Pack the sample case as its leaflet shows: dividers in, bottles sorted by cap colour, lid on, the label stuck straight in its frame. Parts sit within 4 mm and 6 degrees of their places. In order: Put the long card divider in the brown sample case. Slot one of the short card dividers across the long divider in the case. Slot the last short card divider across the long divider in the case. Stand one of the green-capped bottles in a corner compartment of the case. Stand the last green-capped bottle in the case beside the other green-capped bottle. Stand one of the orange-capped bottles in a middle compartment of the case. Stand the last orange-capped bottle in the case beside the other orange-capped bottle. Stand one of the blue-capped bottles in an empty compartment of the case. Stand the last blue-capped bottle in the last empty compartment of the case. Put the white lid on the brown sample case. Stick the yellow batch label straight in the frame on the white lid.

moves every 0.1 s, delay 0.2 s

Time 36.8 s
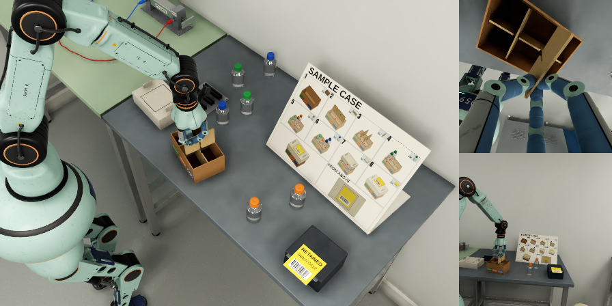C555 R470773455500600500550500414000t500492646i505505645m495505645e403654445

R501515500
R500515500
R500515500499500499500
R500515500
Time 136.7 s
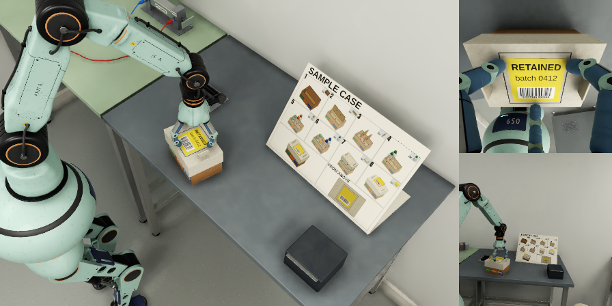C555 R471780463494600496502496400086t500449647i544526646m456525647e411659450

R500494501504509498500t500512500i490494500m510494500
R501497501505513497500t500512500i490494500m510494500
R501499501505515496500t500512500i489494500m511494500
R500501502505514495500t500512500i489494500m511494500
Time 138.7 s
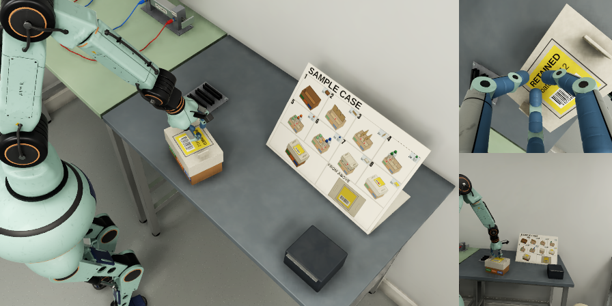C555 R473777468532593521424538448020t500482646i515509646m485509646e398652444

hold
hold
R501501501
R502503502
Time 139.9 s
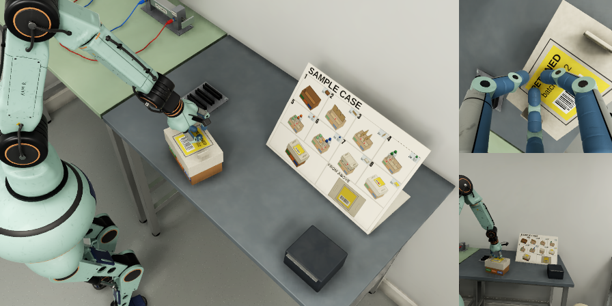C555 R472780468535591521422541453017t500482646i515507645m485506646e398652445

R484501490
R485500492i502505502m498505502
R490498494
R496496496i502505502
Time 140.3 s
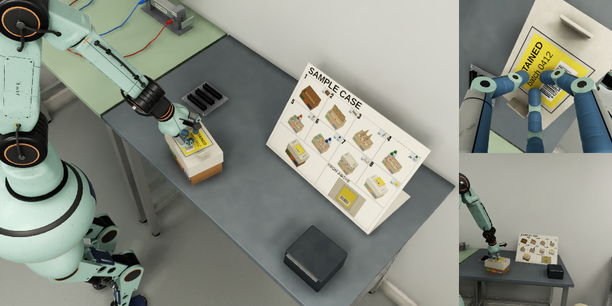C555 R466780464535591521422541453018t500482646i514507646m485507646e395651443

R508496498i502502501
R518496500i500499499m500499499
R525499502i500498499m500498499
R527500503
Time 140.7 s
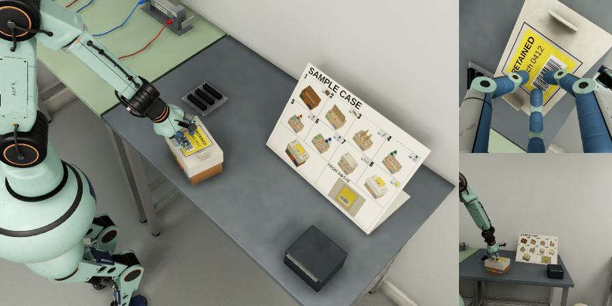C555 R465778462535591521422541453022t500482646i516512648m484511647e393650443

R522503503i500499500m500499500
R513505502
R505505501
R500503499
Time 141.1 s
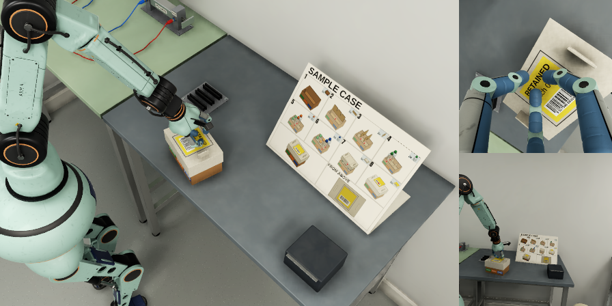C555 R476779464534592521421540453021t500482646i516510647m484509647e401653444

R495503497
R491502495
R486502492m501503501
R483502490i501504501
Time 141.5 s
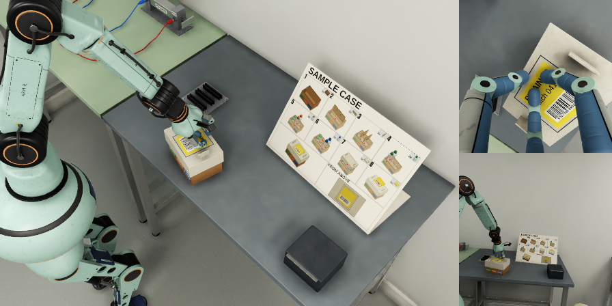C555 R476780463535591521422540453019t500482646i515507646m484507646e401653444

R482502490m500504501
R484501491i502505501m499505501
R488502493i502505502m498505502
R492502496i502505502m498505502
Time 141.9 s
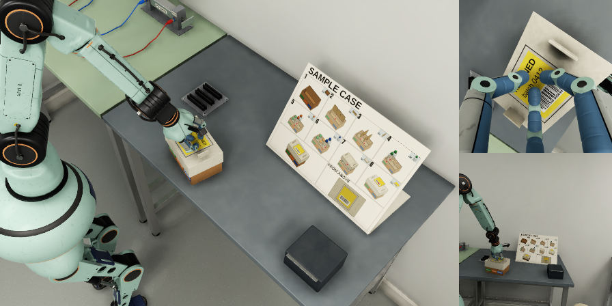C555 R470780459535591521422541453017t500482646i514506646m486506646e397652442

R495502498i502506502m497505502
Rm497506502
Ri503506502
Ri503506502m497506502
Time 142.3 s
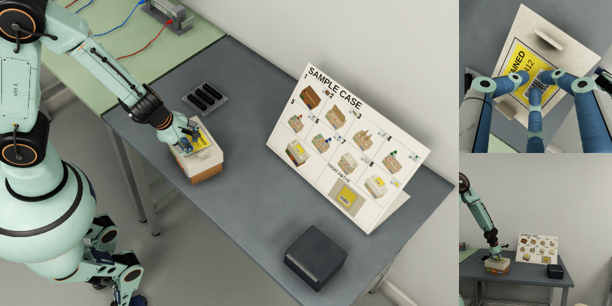C555 R467780457535591521422541453017t500482646i515507646m486507646e395651442

Rm496507502
Ri503507502
hold
Ri504507503
Rm496506503
hold
Ri505507503m495506503
hold
R499501500
R499499500
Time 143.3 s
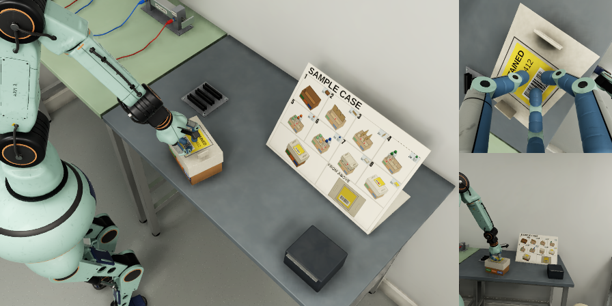C555 R467780457535591521422541453018t500482646i514509646m485509646e395651442

R498495500i505506503m495506503
R497489499
R494482497t500489500i511506500m490505500
R490477494t500485500i511503498m490503498
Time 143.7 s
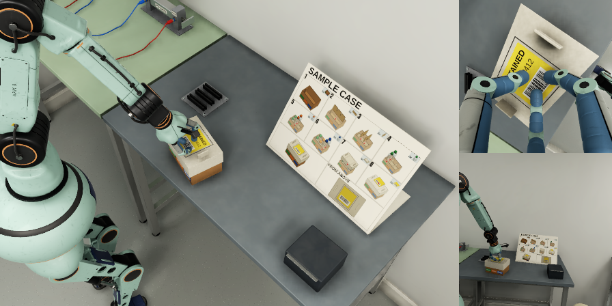C555 R466778457534592521422540453027t500482646i518514649m481514649e392650441

R486474492i508502498m492502498
R482472490i504500498
R481473489
R482477489
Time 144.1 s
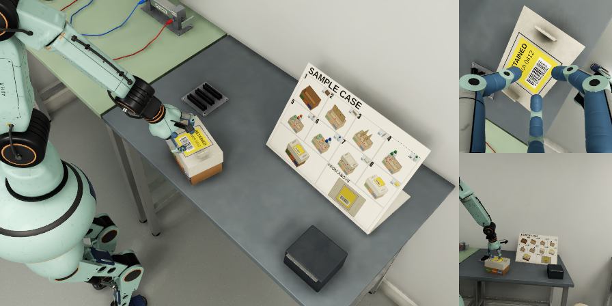C555 R462769455535591521422541453047t500469646i528517647m473517647e381648440

R486482491
R490487494
R495493497
R498497499
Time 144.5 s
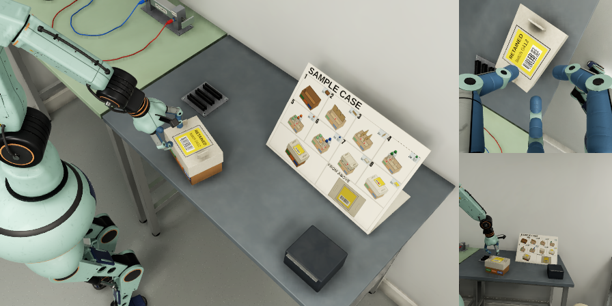C555 R454758450535591521422541453050t500467646i529517646m471517647e363646439

hold
hold
hold
hold
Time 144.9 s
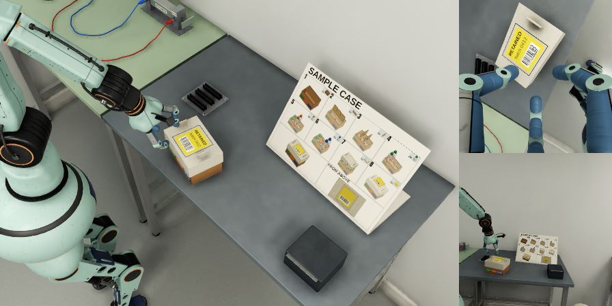C555 R453757449535591521421540453050t500467646i529517646m471517647e362646439

hold
hold
hold
hold
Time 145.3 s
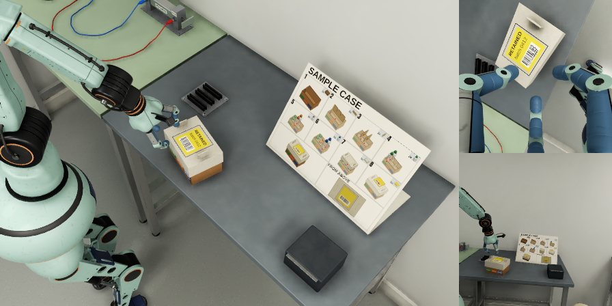C555 R453757449534592521421540453050t500467646i529517646m471517647e362646439

hold
hold
hold
hold
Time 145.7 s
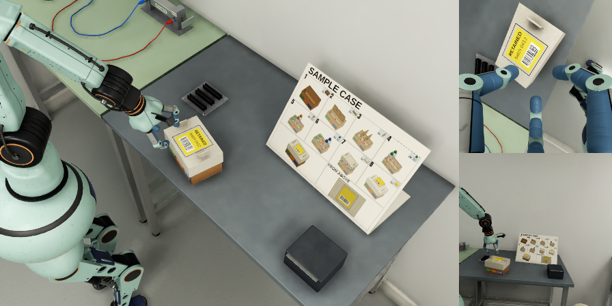C555 R453757449534592521421540453050t500467646i529517646m471517647e362646439

done
